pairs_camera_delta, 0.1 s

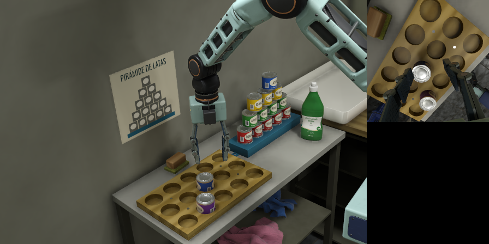R 80 95 1269, 9 88 47, 99 -11 2, 66. Camera 795, -9 -88 -47

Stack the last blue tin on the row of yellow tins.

position x=-18 y=+23 z=-15 rotation rx=-0.8 ry=-3.6 rz=-1.5
